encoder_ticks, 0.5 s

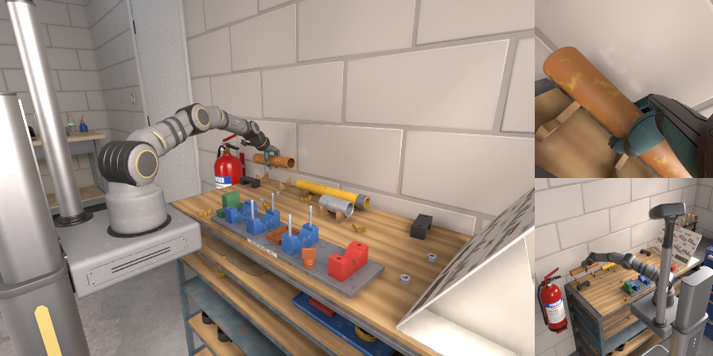R joints -27 66 -15 44 -12 31 37, 710 204 101, 13 -1 -99, 99 -5 13, 17, tips 13 21 103, 18 54 104, 4 46 105. Torso joints 574. Base. Camera -130 -712 411, 63 72 -28, 75 -66 -4
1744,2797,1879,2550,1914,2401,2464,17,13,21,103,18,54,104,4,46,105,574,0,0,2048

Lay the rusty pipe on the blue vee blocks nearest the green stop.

1664,2689,1749,2622,1888,2559,2678,1,14,36,99,17,44,101,3,38,102,574,0,0,2048
